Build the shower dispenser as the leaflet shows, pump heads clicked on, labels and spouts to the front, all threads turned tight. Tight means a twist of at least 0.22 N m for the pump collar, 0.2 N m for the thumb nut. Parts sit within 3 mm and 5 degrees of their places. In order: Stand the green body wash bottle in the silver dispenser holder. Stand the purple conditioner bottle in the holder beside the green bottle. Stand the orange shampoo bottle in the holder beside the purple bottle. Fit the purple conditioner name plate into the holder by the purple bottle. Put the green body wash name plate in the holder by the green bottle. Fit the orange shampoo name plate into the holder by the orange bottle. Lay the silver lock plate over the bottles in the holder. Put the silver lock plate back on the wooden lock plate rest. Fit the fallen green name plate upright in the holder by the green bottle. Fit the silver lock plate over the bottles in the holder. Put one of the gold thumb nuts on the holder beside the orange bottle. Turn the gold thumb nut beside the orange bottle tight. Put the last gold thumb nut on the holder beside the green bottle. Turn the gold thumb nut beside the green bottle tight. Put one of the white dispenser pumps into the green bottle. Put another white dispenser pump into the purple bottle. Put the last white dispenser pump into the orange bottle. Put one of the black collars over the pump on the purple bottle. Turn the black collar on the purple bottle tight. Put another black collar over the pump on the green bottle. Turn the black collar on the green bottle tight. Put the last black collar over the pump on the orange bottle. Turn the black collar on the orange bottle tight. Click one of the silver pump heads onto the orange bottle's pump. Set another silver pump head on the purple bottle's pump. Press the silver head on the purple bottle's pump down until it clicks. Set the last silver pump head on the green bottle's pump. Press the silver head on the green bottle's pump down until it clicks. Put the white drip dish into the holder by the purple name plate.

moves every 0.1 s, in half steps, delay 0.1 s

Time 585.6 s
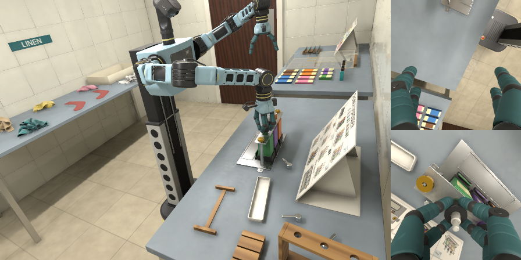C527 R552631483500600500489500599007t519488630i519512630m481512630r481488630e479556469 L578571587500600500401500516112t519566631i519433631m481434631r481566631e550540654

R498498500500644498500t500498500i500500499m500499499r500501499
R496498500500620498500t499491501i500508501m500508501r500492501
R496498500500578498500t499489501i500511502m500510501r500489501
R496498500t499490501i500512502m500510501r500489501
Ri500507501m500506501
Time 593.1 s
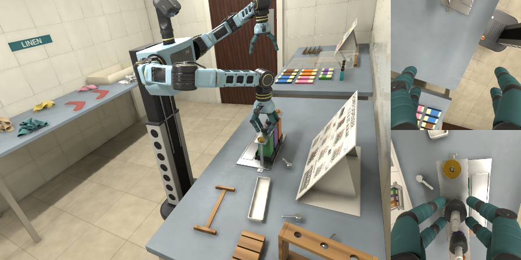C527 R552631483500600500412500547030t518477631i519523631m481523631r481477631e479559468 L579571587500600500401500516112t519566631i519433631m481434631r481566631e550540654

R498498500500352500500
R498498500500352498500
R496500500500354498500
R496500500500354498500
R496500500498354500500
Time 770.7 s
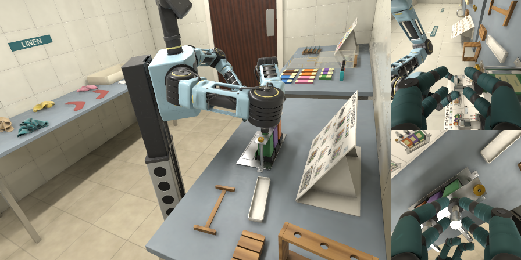C527 R554619479498600502410499456010t519485629i519511627m481516630r481484630e534570404 L540620500495500400500600500024t519520631i519480631m481480631r481520631e516577613

Rt500524484i500468474m500456466r500544466
Rt500517490i500477482m500459470r500542470
R498500498t500511494i500484489m500465478r500535478
Rt500505497i500492495m500472485r500528485
Rt500499500i500500501m500480491r500520491 L500500500
Rt500494503i500509504m500490496r500511496
Rt500489504i500515506m500497499r500503499
Rt500491504
Rt500508497i500491496m500478491r500521491
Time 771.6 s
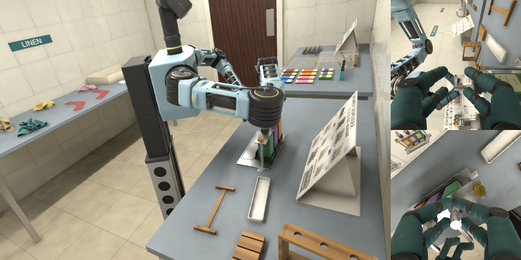C527 R555619479498600502410499456007t519486629i519509626m481517630r481483630e534570404 L540620500495500400500600500024t519520631i519480631m481480631r481520631e516577612

Rt500524487i500469480m500462477r500538477
Rt500529482i500462470m500456466r500545466
Rt500519487i500473478
Rt500513492i500481486m500462474r500539474
Rt500508496i500488493m500468482r500532482
Rt500502499i500496497m500476488r500524488
Rt500496502i500505502m500485494r500515494
Rt500490504i500514505m500495498r500506498
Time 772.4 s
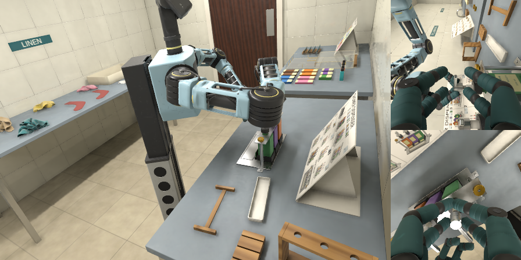C527 R554619479498600502410499456000t519491626i519503623m481516630r481484630e534570404 L540620500495500400500600500024t519520631i519480631m481480631r481520631e516577612

Rt500489504i500515506m500497499r500503499
Rt500498502i500504503m500490497r500510497
Rt500516493i500480490m500471486r500529486
Rt500528483i500463473m500458470r500542470
Rt500525484i500466473m500456466r500544466
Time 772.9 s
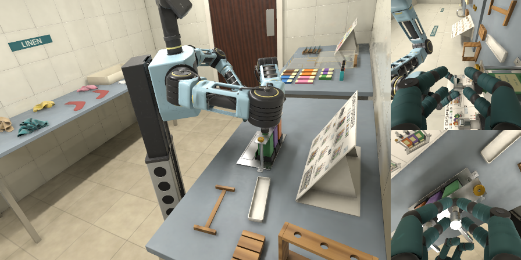C527 R555619479498600502410499456000t519492626i519504624m481516630r481484630e534570404 L540620500495500400500600500024t519520631i519480631m481480631r481520631e516577612

Rt500517489i500476481m500458469r500542469
R498500500t500511494i500484489m500464477r500536477
Rt500506497i500491495m500471484r500529484
Rt500500501i500499500m500480491r500521491
Rt500494503i500508504m500489496r500512496
Rt500489504i500515506m500497499r500503499
Rm500497499
Rt500506498i500493497m500480492r500520492
Rt500523488i500471481m500464478r500537478
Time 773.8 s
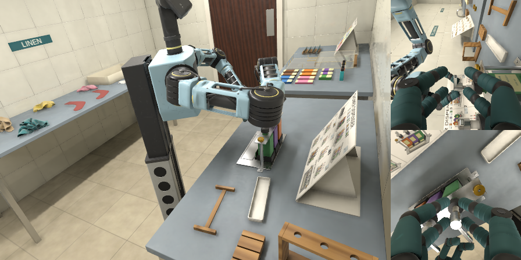C527 R555619479498600502410499456015t519482630i519514628m481517631r481483631e534570404 L540620500495500400500600500024t519520631i519480631m481480631r481520631e516577612

Rt500529482i500462470m500455466r500545466
Rt500519487i500473478
Rt500514492i500480486m500461473r500539473
Rt500508496i500488493m500467481r500533481
Rt500502499i500496498m500475488r500525488
Rt500496502i500504502m500484493r500516493
Rt500491504i500513506m500493498r500506498
Rt500489504i500515506m500497499r500503499
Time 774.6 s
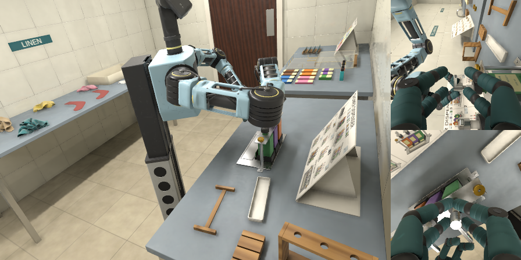C527 R555619479498600502410499456000t519489627i519504623m481516631r481484630e534570404 L540620500495500400500600500024t519520631i519480631m481480631r481520631e516577612

Rt500504498i500496498m500481491r500520491
Rt500521489i500473483m500464478r500536478
Rt500529482i500463471m500455466r500545466
Rt500518488i500474480m500457468r500543468
Rt500512493i500483488m500463476r500537476
Rt500506497i500491495m500471484r500530484
Rt500500501i500499500m500479490r500522490
Rt500494503i500508504m500488496r500513496
Rt500489504i500516506m500498499r500503499
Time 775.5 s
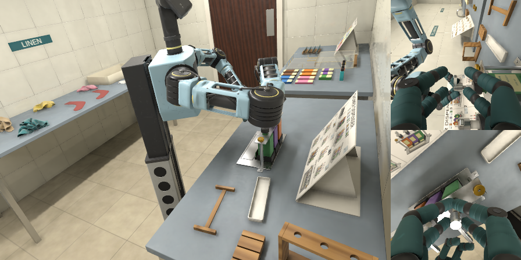C527 R555619479498600502410499456000t519491626i519502623m481515630r481484630e534570404 L540620500495500400500600500024t519520631i519480631m481480631r481520631e516577612

Rt500493503i500510505m500493498r500508498
Rt500511495i500487493m500473487r500527487
Rt500526485i500466476m500459472r500541471
Rt500527483i500465472m500456466r500544465
Rt500517488i500476480m500457467r500543467
